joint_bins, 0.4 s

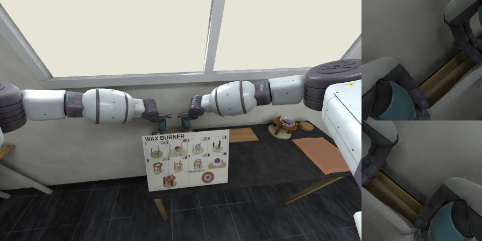R joints 110 36 -119 99 66 -49 66, 713 -96 94, -23 -1 -97, 96 18 -23, 2, tips 23 50 151, 30 73 154, 6 73 153. L joints 107 34 -115 99 64 -53 69, 709 66 94, -23 0 -97, -96 15 23, 0, tips 22 -50 152, 29 -70 154, 6 -69 153. Torso joints 530. Base. Head -5 42. Camera 160 -7 693, 74 -6 -67, -9 -100 0

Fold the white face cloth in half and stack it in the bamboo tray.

123 124 129 117 127 132 124 0 128 128 128 128 128 128 128 128 128 124 124 127 118 128 133 125 0 128 128 128 128 128 128 128 128 128 128 128 128 128 128 128
